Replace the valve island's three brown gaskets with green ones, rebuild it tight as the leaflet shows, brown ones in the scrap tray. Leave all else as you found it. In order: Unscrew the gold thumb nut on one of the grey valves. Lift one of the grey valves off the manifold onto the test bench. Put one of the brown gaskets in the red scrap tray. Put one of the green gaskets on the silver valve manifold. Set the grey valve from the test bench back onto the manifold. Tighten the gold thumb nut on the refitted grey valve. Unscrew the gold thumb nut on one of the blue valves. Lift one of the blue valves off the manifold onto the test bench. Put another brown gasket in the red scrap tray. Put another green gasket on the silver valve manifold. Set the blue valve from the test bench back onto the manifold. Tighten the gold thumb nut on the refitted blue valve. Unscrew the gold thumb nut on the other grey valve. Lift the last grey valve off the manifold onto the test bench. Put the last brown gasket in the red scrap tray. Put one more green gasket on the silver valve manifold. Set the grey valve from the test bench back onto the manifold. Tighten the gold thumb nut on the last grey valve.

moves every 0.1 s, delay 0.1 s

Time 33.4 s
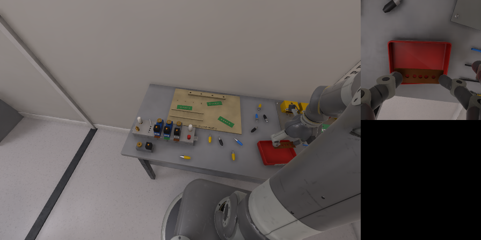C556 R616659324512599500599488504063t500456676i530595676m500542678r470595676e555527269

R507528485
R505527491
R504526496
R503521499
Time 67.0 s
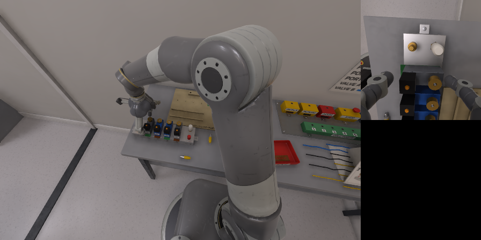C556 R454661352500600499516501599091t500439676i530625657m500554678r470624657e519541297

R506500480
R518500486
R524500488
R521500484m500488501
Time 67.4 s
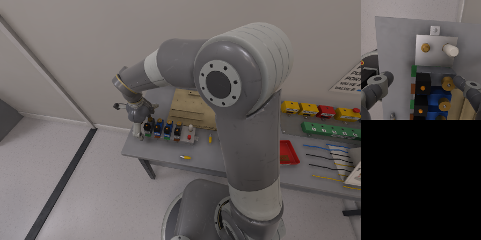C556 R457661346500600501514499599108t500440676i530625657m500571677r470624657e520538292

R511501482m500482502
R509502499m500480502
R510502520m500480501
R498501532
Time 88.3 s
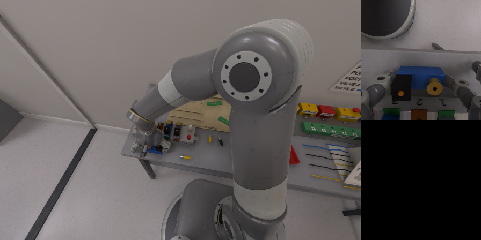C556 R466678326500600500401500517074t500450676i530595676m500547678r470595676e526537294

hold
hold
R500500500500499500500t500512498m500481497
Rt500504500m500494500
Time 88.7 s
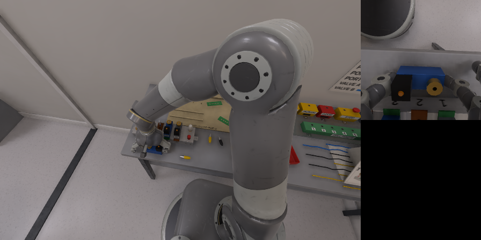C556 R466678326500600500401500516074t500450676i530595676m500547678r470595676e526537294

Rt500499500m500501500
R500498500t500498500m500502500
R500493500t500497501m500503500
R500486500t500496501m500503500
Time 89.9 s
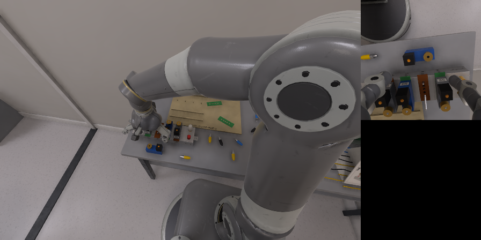C556 R467653331500600500408500538101t500436676i530620661m500561678r470620661e533530279

R504497516500536500500
R504499518500536500500i500501499r500501499
R503501520500536500500
R503501520500536500500
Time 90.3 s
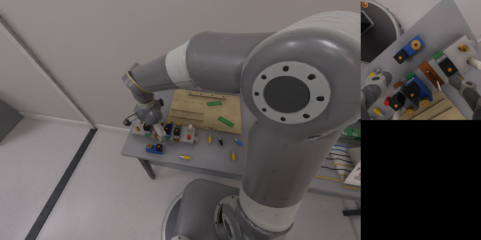C556 R468652339500600500442500582100t500437676i530624658m500561678r470624657e532531282

R504501519500535500500
R504501519501534500500
R503501517501530500500
R503501514500525500500
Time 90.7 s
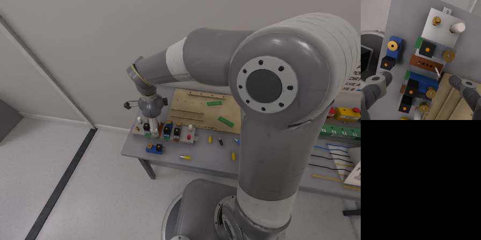C556 R469652347500600500493500600100t500437676i530623658m500561678r470625657e529533286

R502501510500517500500
R501500506500510500500i500502498
hold
R500500500501501500500
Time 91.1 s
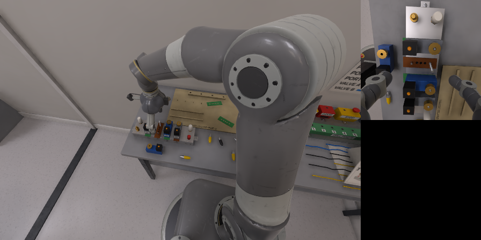C556 R470652351500600499516501599100t500437676i530623658m500561678r470625657e528534288

hold
R501500500
hold
hold
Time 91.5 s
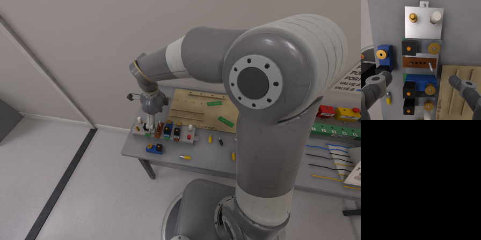C556 R470653351500600500517500599100t500437676i530623659m500561678r470625657e528534288

R500502500t500508500i500502498m500492500
R500505500t500512500m500488500
R500510500
R500515500m500495500
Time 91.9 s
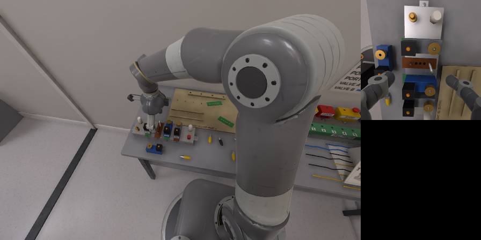C556 R470654351500600500516500599086t500444676i530622659m500553678r470625657e528534289

R500519500t500499500m500499500
R500522500t500499500i500502498m500491499r500498501
R500522500t500502500i500503497m500498500r500499500
R500520500t500505499i500502498m500494499r500499501
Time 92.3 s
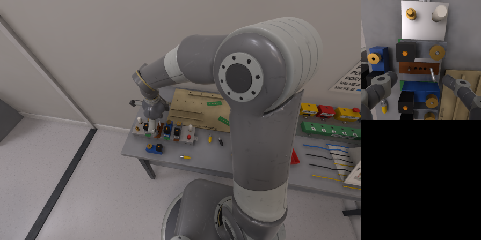C556 R470663351500600500516500599077t500446676i530622660m500547678r470623658e526536293

R501515499t500512498i500499501m500487498r500496503
R501510499t500502500i500505496m500502500r500501499
R500506500
R500504500i500504496
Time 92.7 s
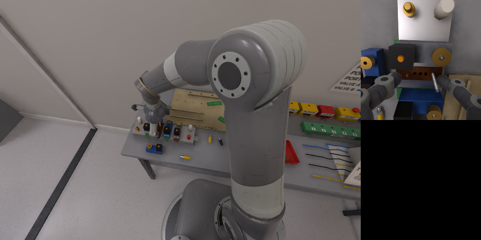C556 R470669351500600500516500599064t500453675i530622660m500541677r470622659e524538296

R500503500
R500503500i500502498
R500502500i500504496r500501500
R500502500i500503497
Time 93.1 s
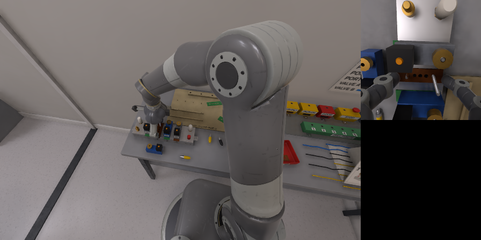C556 R470671351500600500516500599073t500451676i530622660m500547678r470624657e524539297

Ri500504496
hold
hold
Rt500508500i500503497m500492500
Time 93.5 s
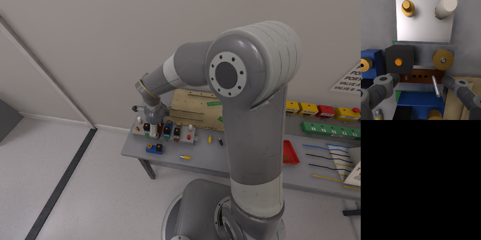C556 R470671351500600500516500599073t500451676i530622660m500547678r470625657e524539297

Rt500502500m500497500
Rt500505499i500501499m500492499r500498502
Rt500510498i500498502m500487498r500494505
Rt500511498i500494505m500484497r500491508
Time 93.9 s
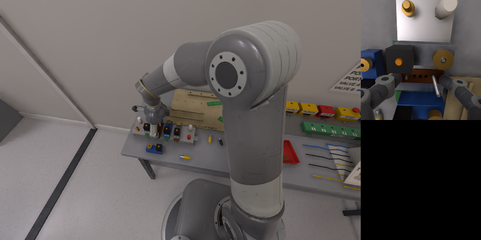C556 R470671351500600500516500599064t500454676i530620661m500542678r470624658e524539297

Rt500511499i500492506r500491507
Ri500492506r500492506
Ri500494505r500492506
Ri500494504r500492505
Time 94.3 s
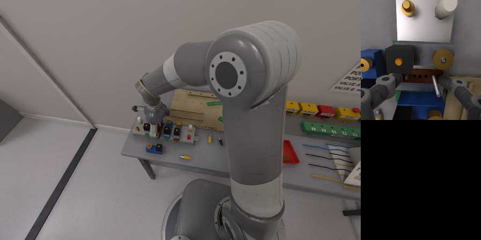C556 R470671351500600500516500599063t500455676i530612667m500542678r470614666e524539297

Ri500496502r500492505
hold
Rr500493504
hold
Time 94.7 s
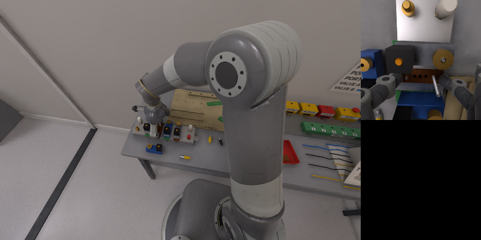C556 R470671351500600500516500599063t500455676i530602674m500542678r470605671e524539297

R500495500
R500489500r500496502
R500480500
R500471500
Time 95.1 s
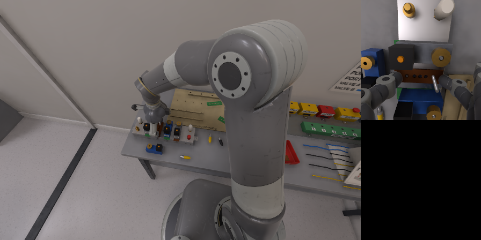C556 R470668351500600500516500599063t500455676i530602674m500542678r470600674e524538296

R501460500r500498501
R504454500
R513459501499503500500
R526470503500507499500
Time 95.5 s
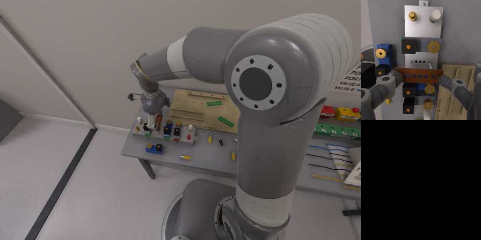C556 R471650351500600501517499599063t500455676i530601674m500542678r470598675e528534288

R542484504500512499500
R555494504500515499500
R562498506501517499500
R564499506501517499500
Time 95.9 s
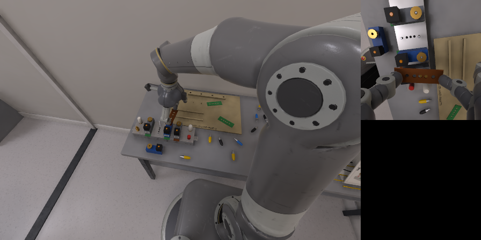C556 R491644354501600502536498593063t500455676i530601674m500542678r470598676e535529278

R565500503501517499500
R565501501501516498500
R565502497501515498500
R564503494501514499500
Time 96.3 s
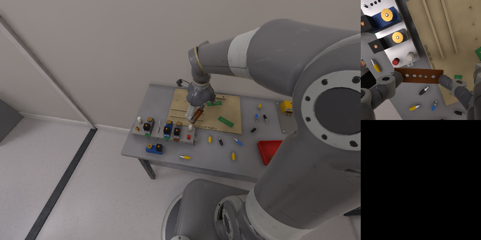C556 R521644355502600503558496581063t500455676i530601674m500542678r470598676e541527271

R564503490501514499500
R563504488501513498500
R562505486501515498500
R562505484501518498500
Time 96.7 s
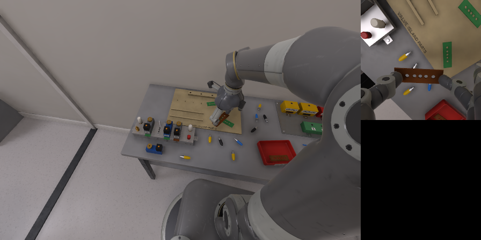C556 R549646351504600504574495567063t500455676i530601674m500542678r470598676e545526264

R562505482500519497500
R561506481500520497500
R561506481500520497500
R560507479500519497500
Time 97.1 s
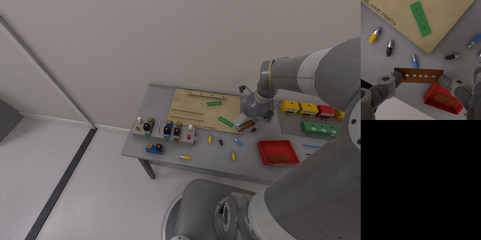C556 R577648344507600503591492541063t500455676i530601674m500542678r470598676e548526262

R560507478501518497500
R558507478500517498500
R551506480500514498500
R542506484500512498500
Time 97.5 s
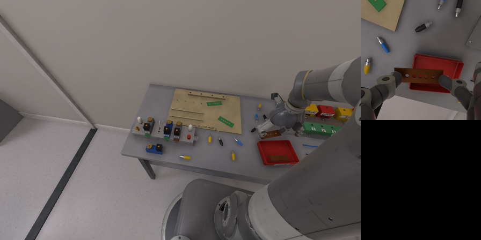C556 R603651334510600501598490516063t500455676i530601674m500542678r470598676e551526264

R529503489500508498500
R517502494500504498500
R508501497500502499500
hold
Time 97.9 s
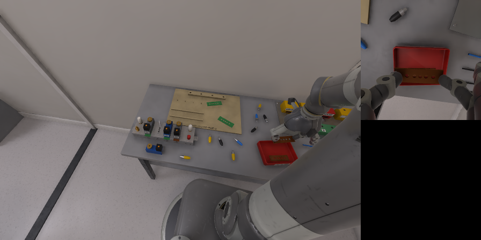C556 R614653330511599500599489505063t500455676i530601674m500542678r470598676e554527268

R500500501500500499500
R499500501
hold
hold
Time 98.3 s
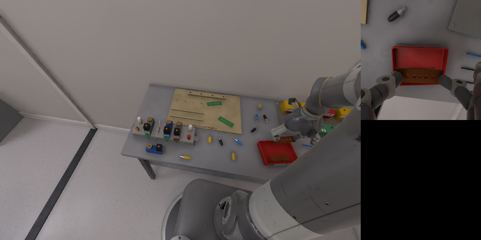C556 R615653330512599501599488505063t500455676i530601674m500542678r470598676e555527268

R501505498
R503512495
R506522491
R508530489
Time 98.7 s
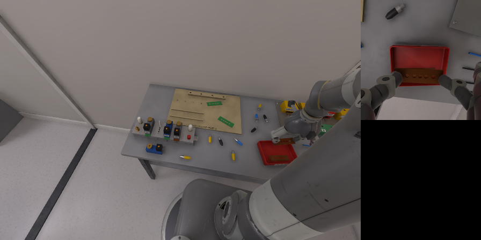C556 R616657328512599500599488505063t500455676i530601674m500542678r470598676e555527269

R507531491
R505528493
R504526496
R504524498
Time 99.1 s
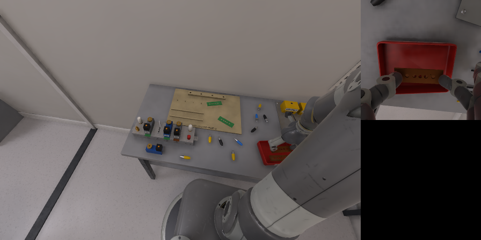C556 R619670325512599500599488505063t500455676i530601674m500542678r470598676e560530277

R503520500
R501514500
R500507500
hold
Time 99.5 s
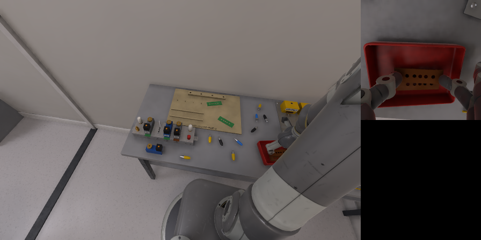C556 R620678325512599500599488505063t500455676i530601674m500542678r470598676e564533283

hold
Rt500510498i500509494r500499500
Rt500507499m500490499r500506496
Rt500500499i500516489m500499500r500516490
R500498500t500495500i500521484m500505500r500517490
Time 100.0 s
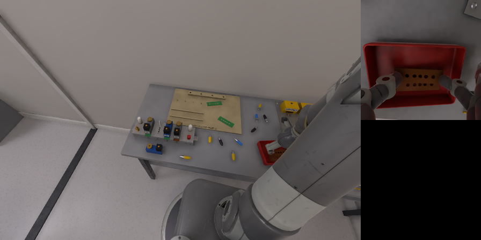C556 R620678325512599500599488505064t500455676i530605672m500542678r470599674e564533283

R499493500t500494500m500506500r500516490
R498485500i500510491r500513490
R497471500t500497500i500504496r500511491
R495460501i500503497
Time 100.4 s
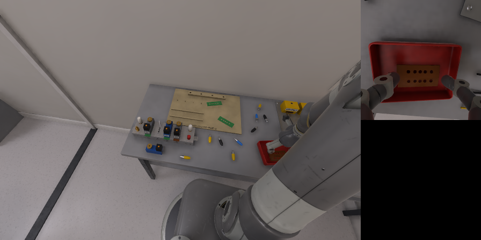C556 R619673325512599501599488505073t500451676i530622660m500547678r470619662e562531281

R489456505500498501500
R483458510499494501500
R480470514498481500500
R478483517497468501500i500504496
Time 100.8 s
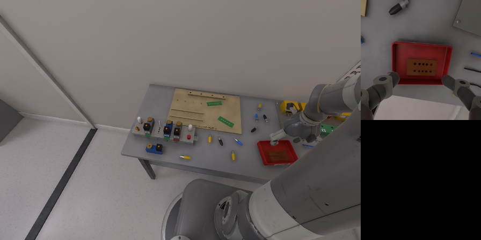C556 R613654328512599502598488513075t500450676i530622660m500548678r470624657e555527267

R476493521497463502500i500504496
R474497524497462501500
R471499525497462501500i500503497
R470499526498462501500
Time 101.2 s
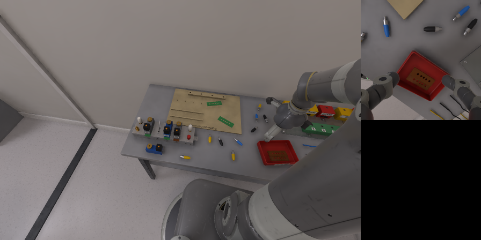C556 R602651337510599503576490565075t500450676i530622659m500548678r470624657e552527265

R470500526498462501500
R470500525498462502500i500503497
R471500526498462502500
R471500526498462501500
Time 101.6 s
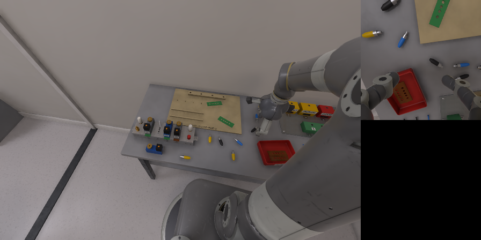C556 R588651348506600504526494596075t500450676i530621660m500548678r470624657e552527269

R471500526498462501500i500503497
R471500525498462501500
R473502525498462501500
R475504523498462501500i500503497
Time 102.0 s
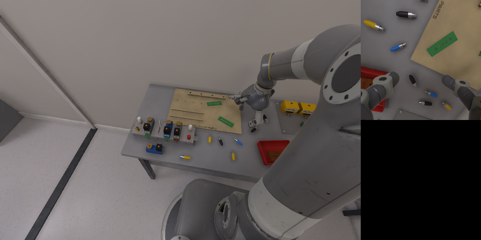C556 R575651360503600503467498594075t500450676i530620661m500548678r470624657e552529276

R478506520498463501500
R481509516498466502500i500503497
R483518515499477501500i500503497
R484525515500490500500i500506494
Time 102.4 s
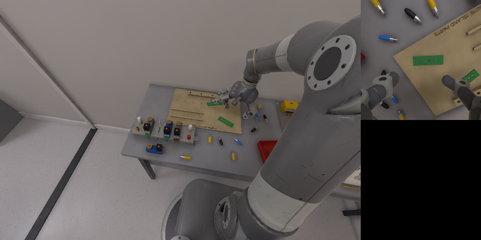C556 R565655368500600500423500564075t500450676i530618663m500548678r470624657e553531285

R489523509500497500500
R496516503
R500508500
hold
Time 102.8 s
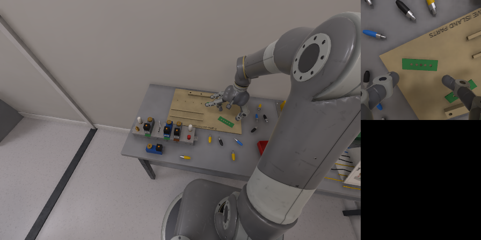C556 R561664371501600499420501560075t500450676i530619662m500548678r470624657e553535293

hold
R500500500
R500501500
R500507500
R500513500
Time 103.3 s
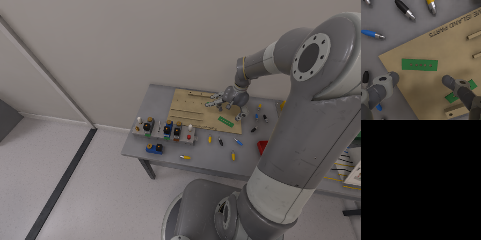C556 R561664371500600500420500560075t500450676i530619662m500548678r470624657e553535293

R500520500
R500524500
R500523500
R500519500
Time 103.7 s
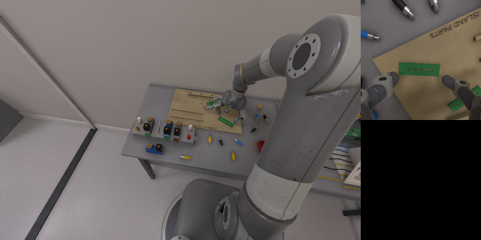C556 R561673371500600500420501560075t500450676i530619662m500548678r470624657e554538298

R500513500
R500508500
hold
hold
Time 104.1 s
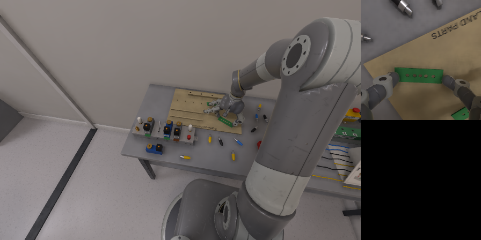C556 R561679371500600500420500560075t500450676i530619662m500548678r470624657e555540302

hold
Rt500508500m500492500
R501501500t500502500m500498500
Rt500505500i500504496m500493500r500497503
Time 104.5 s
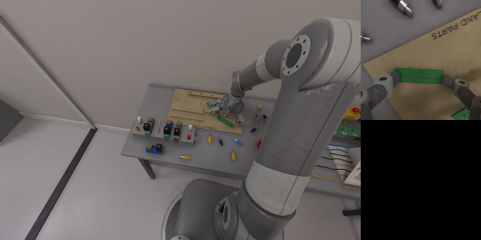C556 R561679371500600500420500560070t500452676i530619662m500545678r470624657e555540302

Rt500505500i500506495m500495500r500501500
hold
Rt500505500m500495500
R500501500t500501500m500498500
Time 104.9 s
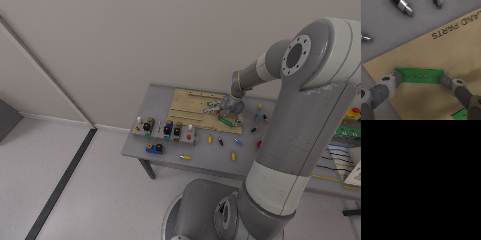C556 R562679371500600500420500560064t500456676i530623659m500543678r470624657e555540302

Rt500505499i500499500m500492499r500499500
R500501500500501500500t500509499i500495504m500486498r500496504
Rt500511498i500492507m500484497r500492507
Ri500492506r500492506
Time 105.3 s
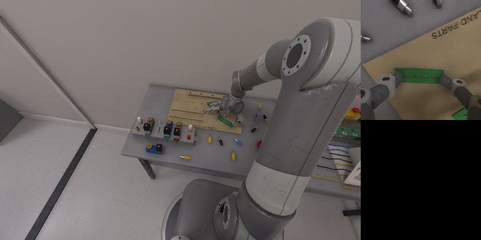C556 R562679371500600500421500561063t500456676i530621660m500542678r470620662e555540302

Ri500492506r500492506
R500500500i500492506r500493505
R500495500i500492505r500492505
R500489500i500492505
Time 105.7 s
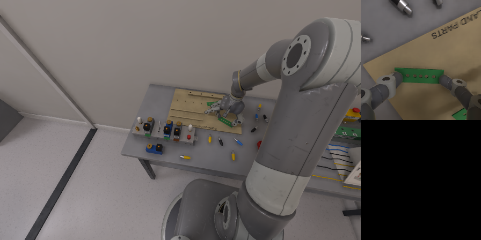C556 R561679371500600500421500561063t500456676i530612667m500543678r470611668e555540302

R500480500i500492505r500495503
R499471500i500492505r500495503
R499458500i500493504r500495503
R496449500
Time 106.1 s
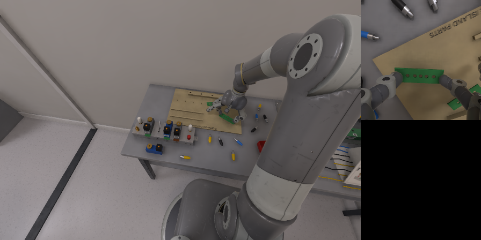C556 R561668371500600500421500561063t500456676i530602673m500543678r470604672e554537296

R486452497499503500500
R473461495499508500500
R458476492499515500500i500498500r500499500
R445489489499520500500
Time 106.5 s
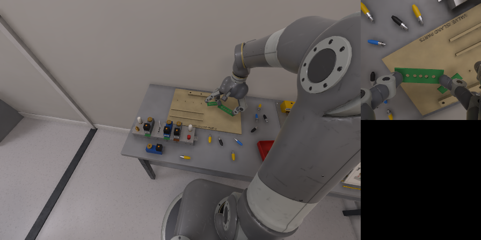C556 R553649370500600501426500568063t500456676i530599675m500543678r470601674e550531284

R438497488500522500500
R436499488500522500500i500498501r500497501
R436500487500521501500
R436500488500522501500r500496502
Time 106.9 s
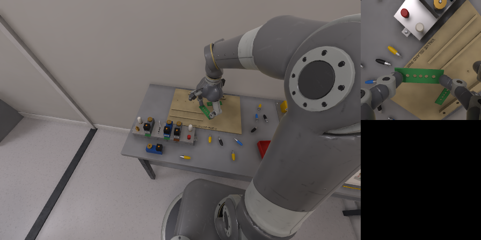C556 R526648364501600500453500588063t500456676i530596675m500543678r470599675e543529280

R436500487500522501500
R436500487500521501500
R436500487500521501500
R438500488500521501500
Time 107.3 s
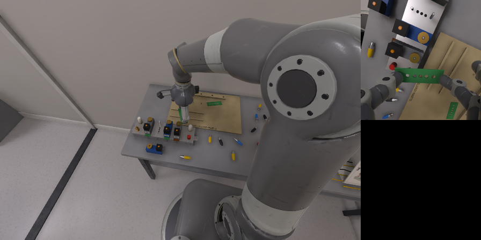C556 R497648357501600500484500599063t500456676i530595676m500543678r470596676e537530280

R443501489500520501500
R452503490500517501500
R468510493500511501500
R482517496500506501500
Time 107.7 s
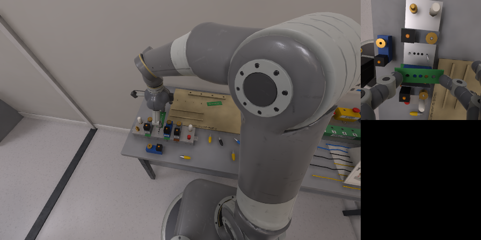C556 R474649352501600500513500599063t500456676i530595676m500543678r470596676e529532284

R492519499
R498515500
R501508500
hold
